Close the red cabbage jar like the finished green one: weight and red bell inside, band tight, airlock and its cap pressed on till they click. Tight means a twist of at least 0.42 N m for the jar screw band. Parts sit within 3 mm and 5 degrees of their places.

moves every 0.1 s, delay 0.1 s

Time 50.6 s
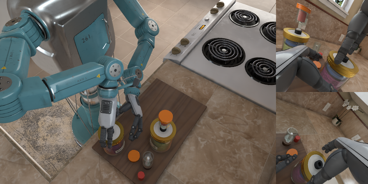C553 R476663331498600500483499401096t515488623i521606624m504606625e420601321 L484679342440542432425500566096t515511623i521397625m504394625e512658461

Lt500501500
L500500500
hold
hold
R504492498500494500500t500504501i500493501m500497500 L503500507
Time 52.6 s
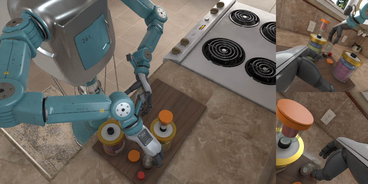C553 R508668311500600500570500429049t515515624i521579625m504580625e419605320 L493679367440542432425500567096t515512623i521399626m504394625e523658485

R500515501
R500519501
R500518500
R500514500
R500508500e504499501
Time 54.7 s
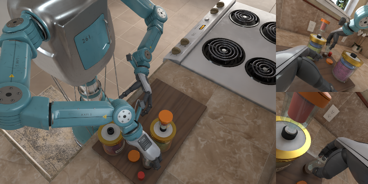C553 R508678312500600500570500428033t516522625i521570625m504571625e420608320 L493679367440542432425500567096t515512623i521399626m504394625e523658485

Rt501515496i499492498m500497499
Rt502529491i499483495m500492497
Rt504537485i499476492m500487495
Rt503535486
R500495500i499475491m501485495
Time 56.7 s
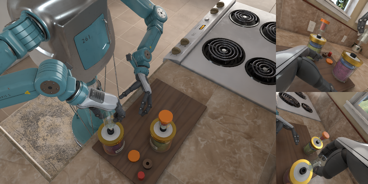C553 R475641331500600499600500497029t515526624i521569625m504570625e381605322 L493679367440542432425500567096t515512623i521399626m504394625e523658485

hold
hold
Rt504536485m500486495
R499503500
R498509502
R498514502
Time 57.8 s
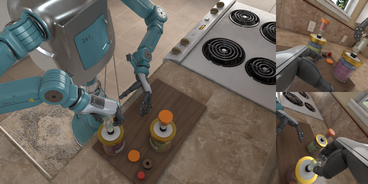C553 R474649332500600500600500498028t516526624i521569625m504570625e379607322 L493678367440542432425500567096t515512623i521399626m504394625e523658485

R500513500
R499512500i499477492m501488496
hold
hold
R499506499t502519495i500488497m500494499
R499502499t501500500i500499500m500499500
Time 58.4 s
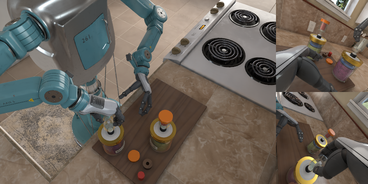C553 R475649332502600499600498498028t515525624i521568625m504570624e379608322 L492679367440542432425500567096t515512623i521399626m504394625e523658485

R500501500t500499500i500501500m500501500
Rt500499500i500502500m500502500
Rt500499500i500502500m500502500
R499500500t500498500i500502500m500503500
R500492500i500502500
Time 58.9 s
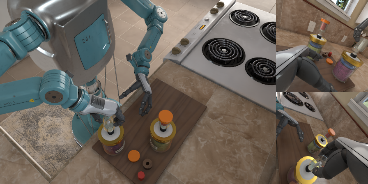C553 R474649332500600500600500498034t516522624i521571625m503572625e379608322 L493679367440542432425500567096t515512623i521399626m504394625e523658485

R500484498
R503484487500498500500t500498500m500499500
R505491474500496500500
R507507464500495500500t500499500
R510521460500495500500e510499498
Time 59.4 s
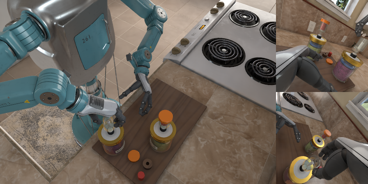C553 R475644327500600500600500501038t516520624i521573625m503573625e380606322 L493678367440542432425500567096t515512623i521399626m504394625e523658485

R515529461500494500500m501501500e518499496
R521530465500494500500e526499494
R528531472500495500500t500501500e535501494
R534530478499495500500e542501495
R536532483499494500500
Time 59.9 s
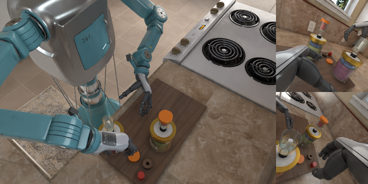C553 R486659306500600501599500513038t516520624i521573625m504574625e397606319 L493679366440542432425500567096t515512623i521399626m504394625e523658485

R534535488499494500500
R527539492499495500500
R519540494499495499500
R511534497500496499500
R505525499
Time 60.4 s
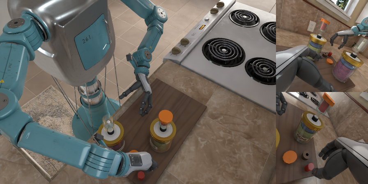C553 R500677301499600500598501522038t516521624i521573625m504574625e413613319 L493679367440542432425500567096t515512623i521399626m504394625e523658485

R501513500499499500500
hold
hold
hold
R500506500
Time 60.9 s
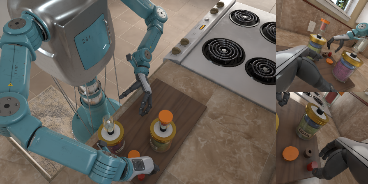C553 R501684301500600500597500524038t516521624i521573625m504574625e416617319 L493679367440542432425500567096t515512623i521399626m504394625e523658485

R500512500
R500515501
R500514501
R500510500
R500506500
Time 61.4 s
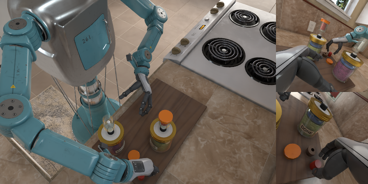C553 R501690301499600500597501524038t516521624i521573625m504574625e417621320 L493679367440542432425500567096t515512623i521399626m504394625e523658485

R500503500
hold
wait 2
Rt500505500i500496500m500496500
hold
hold
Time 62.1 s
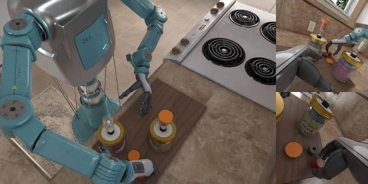C553 R501691301500600500597500524036t516521624i521572625m504573625e417621320 L493679367440542432425500567096t515512623i521399626m504394625e523658485

Rt499504500i500497500m500496500
Ri500497500
Rt500503500m500496500
Rt500504500i500497500m500496500
Rt500504500i500497500
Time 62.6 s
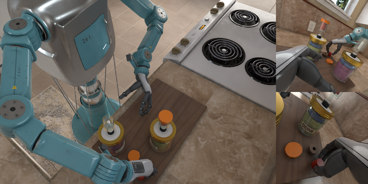C553 R501691301500600500597500524024t515527624i521567625m504567625e417621320 L493679367440542432425500567096t515512623i521399626m504394625e523658485

Rt500504500m500496500
Rt500499500i500497500m500499500
Rt500502499i499500500m500501500
Rt500504499i500499500m500501500
R500495500t500506499m500499500
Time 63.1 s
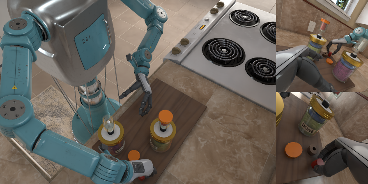C553 R501691301500600500597500524020t515529624i521564625m504564625e417621320 L493679367440542432425500567096t515512623i521399626m504394625e523658485

R500486500500499500500t500504500e499491499
R499474500500498500500i500498499e497485498
R499462502501497500500i500497499m500497499e494482498
R497455504501496500500t500504499e491480498
R495451506500495500500
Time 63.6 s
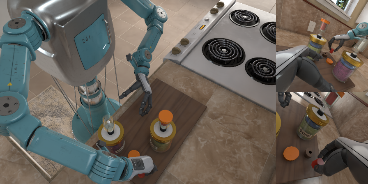C553 R501678301500600500596500527019t515530625i521564625m504564625e414613319 L493679367440542432425500567096t515512623i521399626m504394625e523658485

R491451510500495500500
R487452515500495500500
R483456519500495500500
R479460523500495500500
R477462526501496501500e474486502
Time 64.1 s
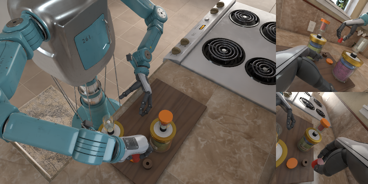C553 R494653309500600499593500536019t515531625i521564625m504564625e403605319 L493679367440542432425500567096t515512623i521399626m504394625e523658485

R476463527501496501500
R476463528501495500500
R476464528501495500500
R476471528501495501500
R476483528501495501500
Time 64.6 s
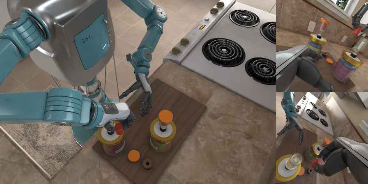C553 R481633324501600500590500543019t515531625i521564625m504564625e391601320 L493679367440542432425500567096t515512623i521399626m504394625e523658485

R481498522500496500500
R489512512500497500500
R496515504501498501500
hold
R501502500
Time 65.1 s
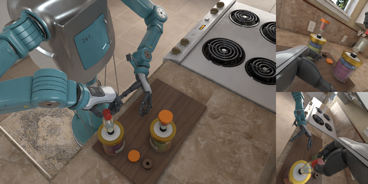C553 R474635331500600500587500549019t515531625i521564625m504564625e386603320 L493679366440542432425500567096t515512623i521399626m504394625e523658485

hold
hold
R499507500499500500500
R498513501498500501500
R498514501498500501500
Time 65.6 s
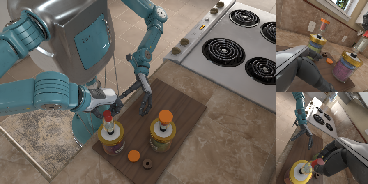C553 R474638332499600499587501549019t515531625i521564625m504564625e386604320 L493679367440542432425500567096t515512623i521399626m504394625e523658485

R500512500
R500511500
R500509500
R500505500
Rt501504499
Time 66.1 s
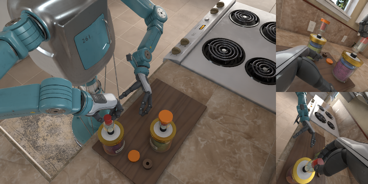C553 R474643332499600498587502549018t515531625i521564625m504564625e385605320 L493679366440542432425500567096t515512623i521399626m504394625e523658485

hold
hold
Rt500502499i500499500m500499500
R500500500t499500500i500500501m500501500
Rt500499500i500501500
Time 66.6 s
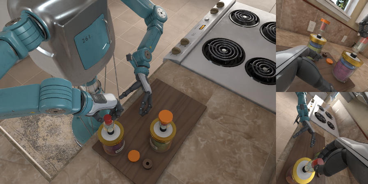C553 R474643332499600498587502549019t515530624i521564625m504564625e385605320 L493679367440542432425500567096t515512623i521399626m504394625e523658485

Rt500498500i500502500m500502500
Rt500498500i500503500m500503500
Rt500497500i500504500m500503500
R500496500t500491500i500512500m500509500
R500493500i500511500m500510500
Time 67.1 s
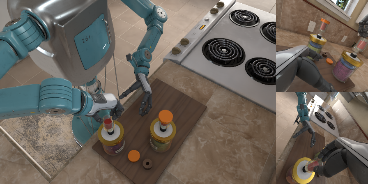C553 R474642332499600498587502549028t515525625i521569625m504569625e385605320 L493679367440542432425500567096t515512623i521399626m504394625e523658485

Ri500506500m500506500
Ri500500501
R500500500i500498500m500499500
hold
R501500500500501500500t500498500i500502500m500502500
R504500499500506500500t500492500i500508500m500508500
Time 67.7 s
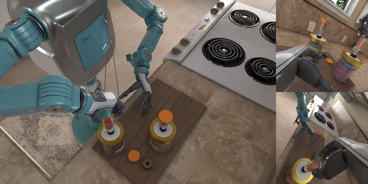C553 R474641332499600498588502548040t515519625i521574625m504575625e385605320 L493679367440542432425500567096t515512623i521399626m504394625e523658485

R508500497500512500500t500487500i500513500m500513500e500495501
R510500496500516499500t500483500i500516500m500516500
R511500496500518499500t500482500i500517500m500518500
R512500496501519499500t500482499i500515500m500518500
R513500496501519499500t500486498i500511499m500514500
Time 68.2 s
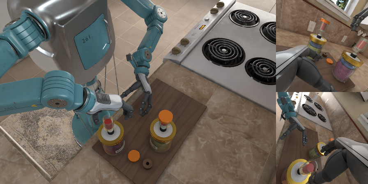C553 R480641330499600499598501521087t515496625i521598626m504598625e386603320 L493679367440542432425500567096t515512623i521399626m504394625e523658485

R512500496500519500500i500508499
R512500497500519500500
R512500497500519499500
R512501496500518499500
R511501496500517499500
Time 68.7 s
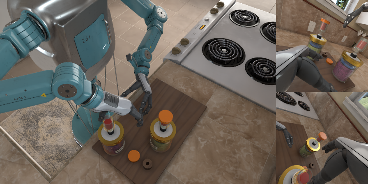C553 R486641328499600500599500486096t515488623i522606624m504606625e391601320 L493679367440542432425500567096t515512623i521399626m504394625e523658485

R509501497501515499500
R505504498500509500500
R502509500500503500500
R500511500
R499510500e497501500
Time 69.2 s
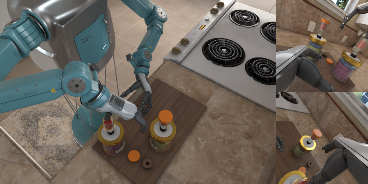C553 R489644327500600500596500472096t515488623i522606624m504606625e394600320 L493679367440542432425500567096t515512623i521399626m504394625e523658485

R500507500e498499500
R500505500
R500503501
hold
R501501502t501500500
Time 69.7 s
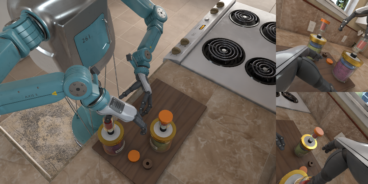C553 R489646327500600500596500472096t514488623i522606624m504606625e394601319 L493679367440542432425500567096t515512623i521399626m504394625e522658485

R501500502
R500497501
R500492500
R500488500
R500486500
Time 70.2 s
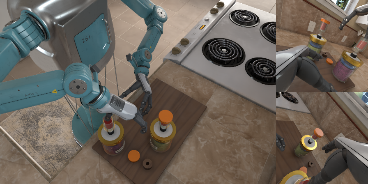C553 R489644328500600500596500472096t515488623i522606624m504606625e394600320 L493679366440542432425500567096t515512623i521399626m504394625e522658485

R500490500
hold
hold
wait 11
R496497495500495500500t500509502i500494501m500497500
R490496489500488500500t500514502i500488501m500491500
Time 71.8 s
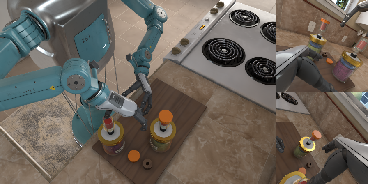C553 R489641328500600500596500473096t515488623i522605624m504606625e393600320 L493679367440542432425500567096t515512623i521399626m504394625e522658485

R482508480500480500500t500516501i500486501m500488500
R476523473500474500500t500512500i500488500m500488500
R476536472500471500500t500509500i500490500m500488500
R482542475500470500500i500496500m500490500
R497547485500469500500i500497500m500495500
